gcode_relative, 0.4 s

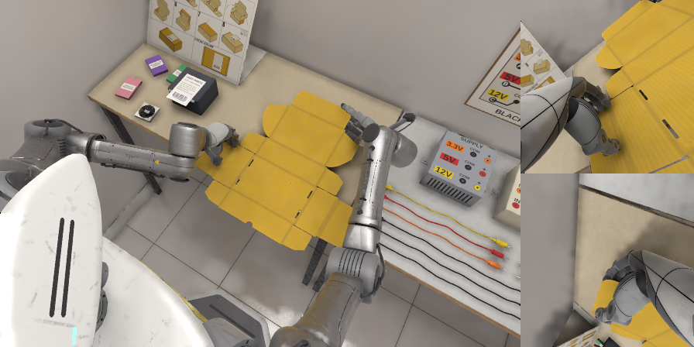R 826 -41 893, 34 94 3, 30 -7 -95, 50, tips 13 18 134, 25 84 135, 6 84 135, -11 84 131. L 545 215 823, 1 -1 -100, -100 -5 -1, 64, tips 12 -11 134, 25 -90 135, 7 -91 135, -11 -91 131. Base. Camera 122 -209 1751, 40 28 -88, 55 -84 -2

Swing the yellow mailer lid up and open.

T1 G91 G1 X-1.1 Y0.7 Z1.1 A0.0 B0.0 C0.0 S48.7
T1 M100 (index) 0.0 -0.3 1.0
T2 G91 G1 X-1.1 Y-0.6 Z-16.8 A0.0 B0.0 C0.0 S64.4
